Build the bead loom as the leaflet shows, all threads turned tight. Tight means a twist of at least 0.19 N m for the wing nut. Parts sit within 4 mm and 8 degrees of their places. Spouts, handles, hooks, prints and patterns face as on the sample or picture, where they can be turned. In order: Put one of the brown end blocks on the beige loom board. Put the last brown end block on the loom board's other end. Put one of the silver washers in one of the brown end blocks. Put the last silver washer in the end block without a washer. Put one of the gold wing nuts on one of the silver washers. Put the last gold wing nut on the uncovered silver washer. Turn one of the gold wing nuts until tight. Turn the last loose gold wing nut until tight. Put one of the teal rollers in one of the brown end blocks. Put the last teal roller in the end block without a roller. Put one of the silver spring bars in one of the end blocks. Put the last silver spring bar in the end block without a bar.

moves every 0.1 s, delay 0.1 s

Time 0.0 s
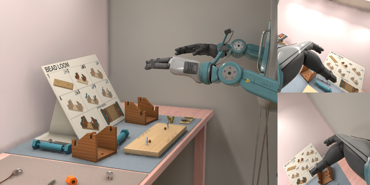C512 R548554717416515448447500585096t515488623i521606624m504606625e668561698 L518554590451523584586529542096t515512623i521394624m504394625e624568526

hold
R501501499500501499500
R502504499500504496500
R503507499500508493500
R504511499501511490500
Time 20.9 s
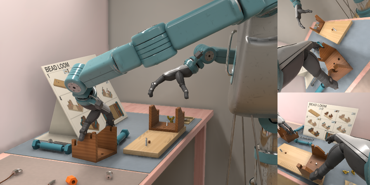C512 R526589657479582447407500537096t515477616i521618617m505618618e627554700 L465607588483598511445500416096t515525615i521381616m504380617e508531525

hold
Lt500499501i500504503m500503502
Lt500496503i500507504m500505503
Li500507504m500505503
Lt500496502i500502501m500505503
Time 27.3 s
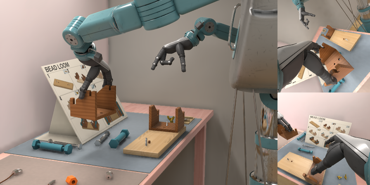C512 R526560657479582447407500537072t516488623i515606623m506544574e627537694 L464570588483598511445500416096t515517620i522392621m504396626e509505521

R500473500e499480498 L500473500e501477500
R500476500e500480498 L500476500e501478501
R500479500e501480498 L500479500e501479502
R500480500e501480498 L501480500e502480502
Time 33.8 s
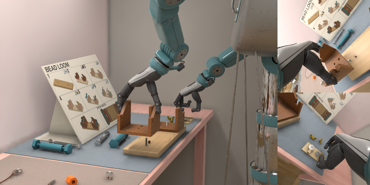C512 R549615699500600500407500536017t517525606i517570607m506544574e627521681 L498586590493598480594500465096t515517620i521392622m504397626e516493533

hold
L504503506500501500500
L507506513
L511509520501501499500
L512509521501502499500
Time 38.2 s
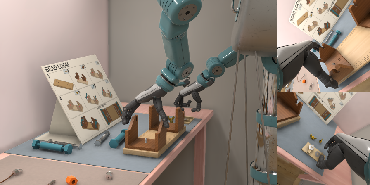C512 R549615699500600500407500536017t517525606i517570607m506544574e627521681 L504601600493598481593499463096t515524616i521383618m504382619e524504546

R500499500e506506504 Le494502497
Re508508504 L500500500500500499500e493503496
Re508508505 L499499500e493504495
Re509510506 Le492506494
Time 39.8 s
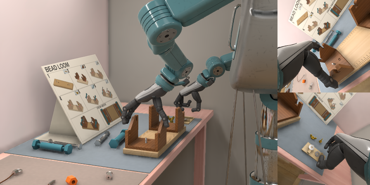C512 R549615699500600500407500536017t517525606i517570607m506544574e640541693 L504601600494598482593499463096t515524616i521383618m504382619e511518537

Re505513509 Le492511496
Re504513509 Le492512497
Re504513509 Le492512497
Re503512508 Le493511497
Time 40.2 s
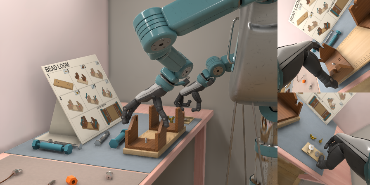C512 R549615699500600500407500536017t517525606i517570607m506544574e642546696 L504601600494598482593499463096t515524616i521383618m504382619e507523536

R500500500e502510507 Le494510498
Re502508506 L500501500e495508499
R500501500e501507505 Le496507499
Re501506504 Le497506499
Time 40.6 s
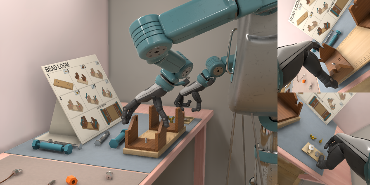C512 R549615699500600500407500536017t517525606i517570607m506544574e643550699 L504601600494598482593499463096t515524616i521383618m504382619e505527535

Re501505503 Le497505499
hold
R500501500
hold
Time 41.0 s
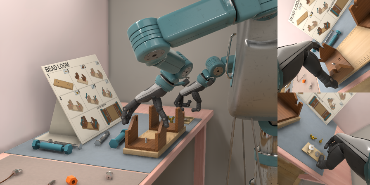C512 R549615699500600500407500536017t517525606i517570607m506544574e643551700 L504601600494598481593499463096t515524616i521383618m504382619e504528535

hold
hold
R500507499500499500500
R499513498
R499516499500499500500
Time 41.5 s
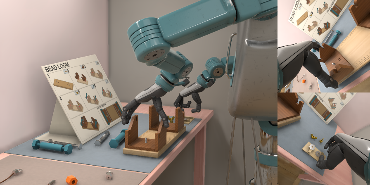C512 R549617699500600500406500535017t517525606i517570607m506544574e643552699 L504601600494598481593499463096t515524616i521383618m504382619e504528535

R499515499
R500513500
R500510500
R500505500
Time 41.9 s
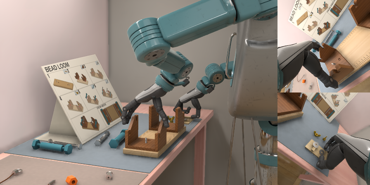C512 R549623699500600500406500535017t517525606i517570607m506544574e642555697 L504601600494598481593498463096t515524616i521383618m504382619e504528535

hold
hold
Rt501505500i500495500
hold
Ri500501500
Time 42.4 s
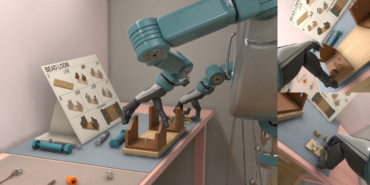C512 R549623699500600500406500535013t517528606i517568608m506544574e642555697 L504601600494598481593498463096t515524616i521383618m504382619e504528535

Ri500501500
hold
Rt500501500
Rt500502500
hold
Rt500502500
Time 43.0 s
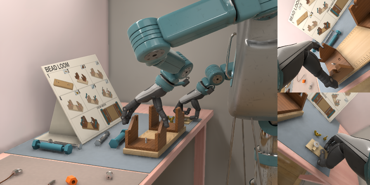C512 R549623699500600500406500535010t518531606i517570608m506544574e642555697 L504601600494598481593498463096t515524616i521383618m504382619e504528535

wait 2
Rt500501500
Rt500497500i500499500
Rt500499499i500497499m500500499
Rt500500499i501496499m500500497
hold
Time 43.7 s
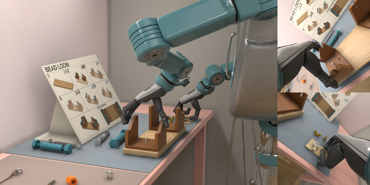C512 R549623699500600500406500535011t518531606i517569608m506544574e642555697 L504601600494598481593498463096t515524616i521383618m504382619e504528535

Rm500500497
Ri500496499m500500497
Rt500501500m500500497
Rt500502499i500497499m500500497
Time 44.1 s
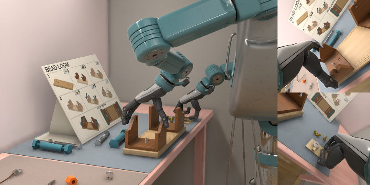C512 R549623699500600500406500535008t518532605i518566607m506544570e642555697 L504601600494598481593498463096t515524616i521383618m504382619e504528535

Rt500503499m500500497
Rt500499501i500499501m500500506
Rt500498501i500500501
Rt501500500i500498500m500500505
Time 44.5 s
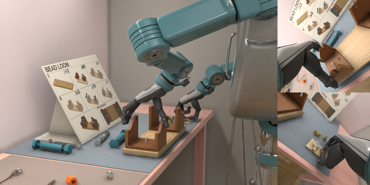C512 R549623699500600500406500535006t518533606i518564607m506543570e642555697 L504601600494598481593498463096t515524616i521383618m504382619e504528535

Rt501504498i501495498m500500497
Rm500500497
Rt500504499m500500497
Rm500500497
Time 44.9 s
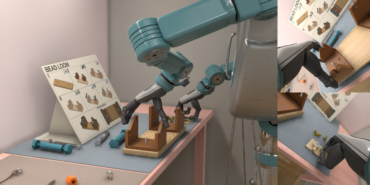C512 R549623699500600500406500535006t518532606i518563607m506543570e642555697 L504601600494598481593498463096t515524616i521383618m504382619e504528535

hold
Rm500500497
Rm500500497
hold
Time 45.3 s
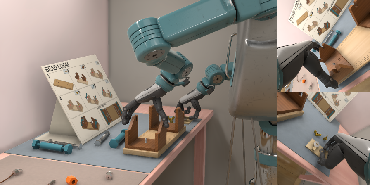C512 R549623699500600500406500535006t518532606i518563607m506544567e642555697 L504601600494598481593498463096t515524616i521383618m504382619e504528535

Rm500500497
hold
Le506516492
Rm500501499 L501500501e514531485
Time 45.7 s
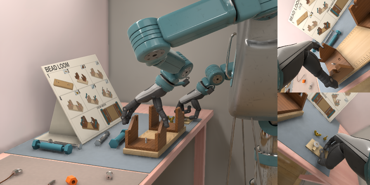C512 R549623699500600500406500535006t518533606i518563607m506544564e642555697 L504601600494598482593499462096t515524616i521383618m504382619e505530534

Le519537483
Le522535485
Le524535488
Le526533490
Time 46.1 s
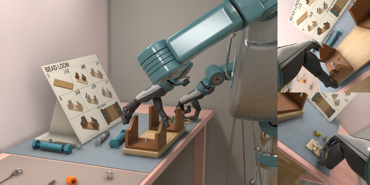C512 R549623699500600500406500535006t518532606i518563607m506544563e642555697 L504601600494598481593498463096t515524616i521383618m504382619e514545528

Le528532493
Le531531495
Le533531498
Le534529501
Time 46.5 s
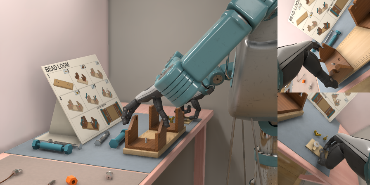C512 R549623699500600500406500535006t518532606i518563607m506544563e642555697 L504601600495598481593498463096t515524616i521383618m504382619e523555526

Le536527504
Le538525506
Le540524509
Le536520511
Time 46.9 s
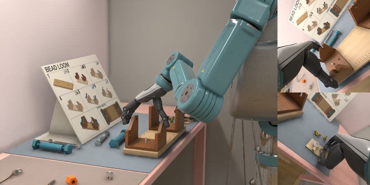C512 R549623699500600500406500535006t518533606i518563607m506544563e642555697 L504601600494598482593498463096t515524616i521383618m504382619e542568529

L500500499
Rt501505497i501496499 L499500500
hold
hold
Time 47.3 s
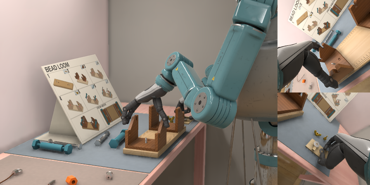C512 R549623699500600500406500535006t518533606i518563607m506544563e642555697 L504601600494598481593498463096t515524616i521383618m504382619e547571530

hold
R500494500 L500494500
R500487500 L500487501
R500477500 L501479502
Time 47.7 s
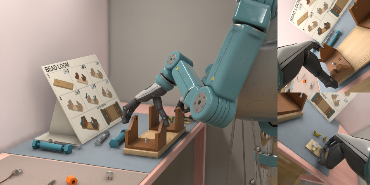C512 R549621699500600500406500535006t518533605i518563608m506544563e642554698 L504598600494598481593499463096t515524616i521383618m504382619e546571531

R500468500 L501474501
R500457500 L499467499501501500500
R500450499 L495465494502502501500
R498449496500498500500 L488474483505503502500
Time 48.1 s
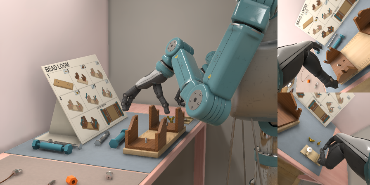C512 R549604699500600500406500535006t518533605i518564608m506544563e644547704 L503586599493598483592500461096t515524616i521383618m504382619e542569533

R496453492500497500500 L481488471508505503500
R493461485500494499500 L476499461510507504500
R490470477500491499500 L473505456511507505500
R486480469500488500500 L473506457511507505500
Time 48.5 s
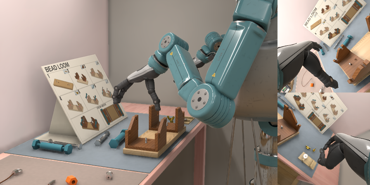C512 R546587693500600500404500527006t518533605i518564608m506544563e639543709 L494584585487599497588510454096t515524616i521383618m504382619e545566512

R483487463500486500500 L476506462511507505500
R481493457499483500500 L481504471508505504500
R479498452499481500500 L487502480505503502500
R478501451500481500500 L493501491503501501500
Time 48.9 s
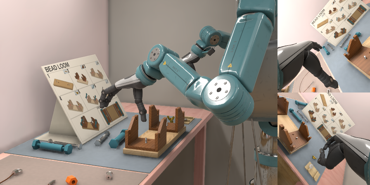C512 R539584676500600500400500504006t518533605i518564608m506544563e627550706 L485585573482598510584520449096t515524616i521383618m504382619e549557493

R477500451500481500500 L498501497
R478500451500481500500
R478500451499481500500t500504499i500495498
R478500450499481500500
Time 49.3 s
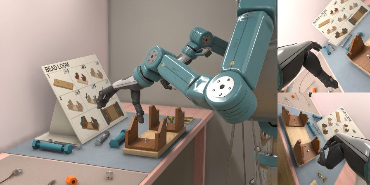C512 R529584655500600501403500477006t518533605i518563608m506544563e610558699 L485585572482598511584521450096t515524616i521383618m504382619e550557492

R478500450500481500500
R478500451500481501500
R478499451499481501500
R478499451499481500500
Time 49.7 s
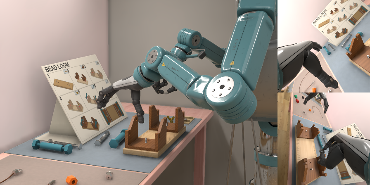C512 R520584635500600501413500451006t518533606i518563608m506544563e593560689 L485585572482598511584521450096t515524616i521383618m504382619e550557492

R478500451500481500500
R478500451500481500500
R479500451499481500500
R480502453499482500500
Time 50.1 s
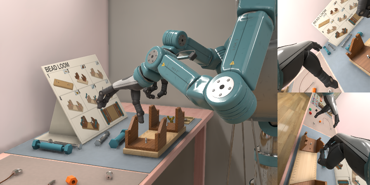C512 R510584614500600501429501429006t518533606i518563608m506544563e577558677 L485585573482598511584521450096t515524616i521383618m504382619e550557492

R481506458499484501500
R485512468500488501500
R490518478500492500500
R495525487500495500500
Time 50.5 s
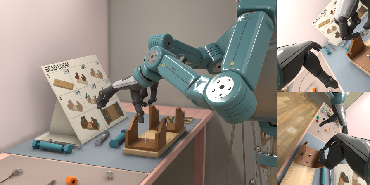C512 R504589600500600501444501417006t518533606i518563608m506544563e568555667 L485585572482598511584521450096t515524616i521383618m504382619e550557492

R497529493499497501500
R499534498
R500535500
R501530500
